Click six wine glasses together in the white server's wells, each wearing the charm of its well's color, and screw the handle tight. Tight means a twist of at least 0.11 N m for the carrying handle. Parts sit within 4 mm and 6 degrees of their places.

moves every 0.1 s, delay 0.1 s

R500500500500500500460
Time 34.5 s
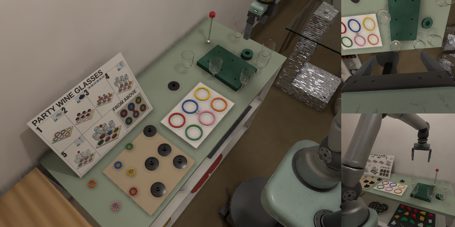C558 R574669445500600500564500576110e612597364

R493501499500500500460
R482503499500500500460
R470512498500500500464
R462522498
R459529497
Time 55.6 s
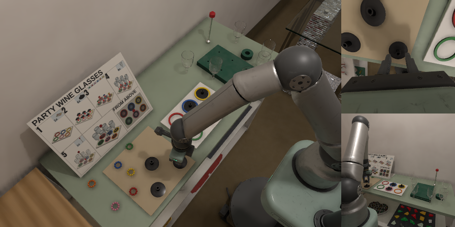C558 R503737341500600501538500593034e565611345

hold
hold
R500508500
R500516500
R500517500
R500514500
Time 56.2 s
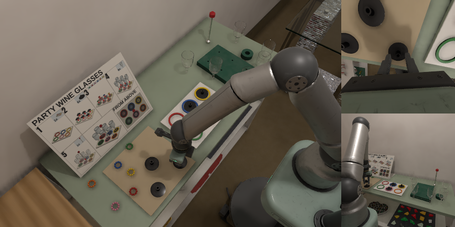C558 R503741341500600500538500593034e563613345

R500510500
R500505500
R500502501
hold
hold
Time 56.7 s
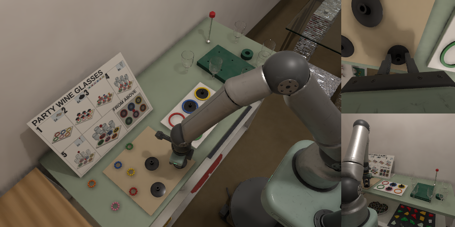C558 R503745341500600500538500593034e560616345

R500500500500500500473
hold
hold
hold
hold
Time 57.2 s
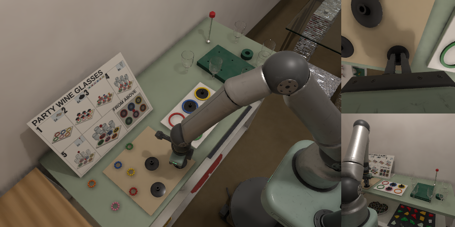C558 R503745342500600500538500593012e560616345

R500500500500500500495
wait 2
R501491501
R504481504500501500500
R511478515500503500500
R518480528499505499500
R524484537499507499500
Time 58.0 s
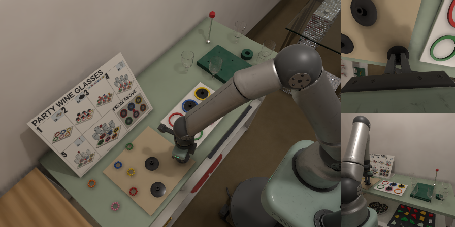C558 R507738346500600500541500591012e565611346

R527490539500508500500
R527494540500508500500
R527496541500508500500
R527498541500508500500
R528500540500508499500
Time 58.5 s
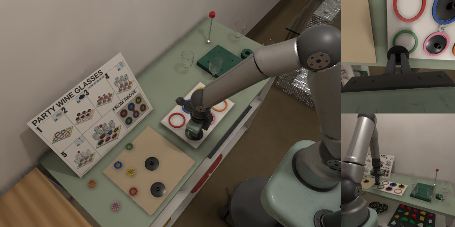C558 R522733369500600500554501584012e577605354

R527500541501509499500
R528501541501509500500
R528502541500508500500
R527503541500508500500
R527504541500507500500
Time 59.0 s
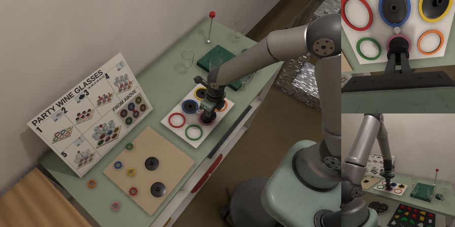C558 R537734392500600500567500574012e585604362

R526504539500506500500
R522504533501506500500
R517503525501504500500
R509502514
R503501504500501500500
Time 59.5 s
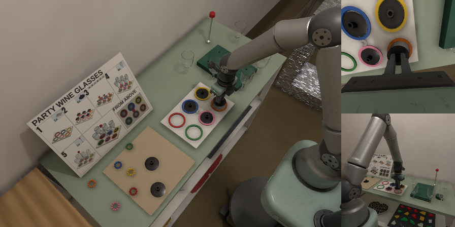C558 R549736410500600500574500567012e590606371

hold
hold
R500507500
R500515500
R500516500
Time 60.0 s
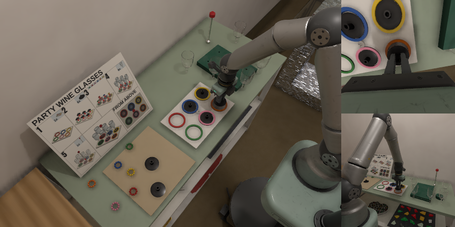C558 R549738410500600500575500567012e590607372

R500513500
R500509500
R500505500500500500516
R500502500
hold
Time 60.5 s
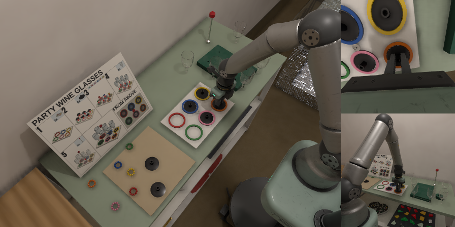C558 R549743410500600500575500567026e587610375

hold
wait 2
R499486499500499500500
R495473495500498500506
R483473483500497500500e506488483
R470481471500495500500
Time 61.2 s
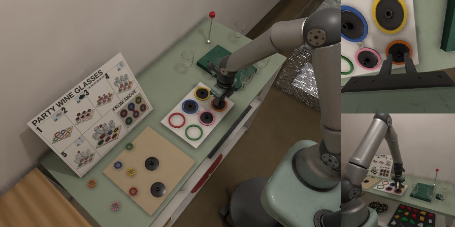C558 R548738409500600500574500568034e589607372

R463489466500494500500
R462494464500493500500
R461497464500493500500
R461499464499493500500
R462501464499492500500
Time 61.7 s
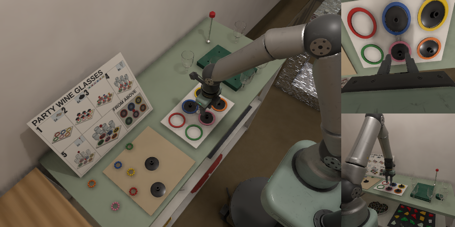C558 R529731391500600501565500576034e583606363

R462502464500492500500
R461502464500492500500
R461504464500492500500
R462504464500492500500
R462504463500492501500
